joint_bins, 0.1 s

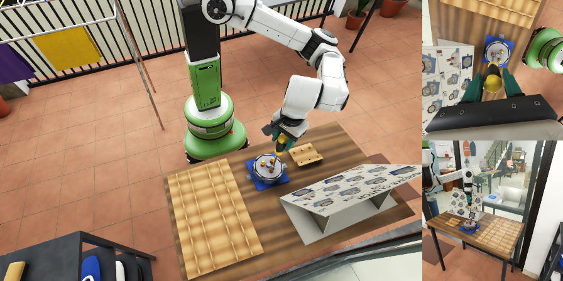R joints -64 68 81 106 -71 -104 -153, 751 77 278, 0 0 -100, -91 -42 0, 44. Torso joints 590. Base. Camera 1072 -222 884, -55 10 -83, 28 96 -7

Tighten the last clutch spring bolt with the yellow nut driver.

128 128 128 128 128 128 128 12 128 128 128 128
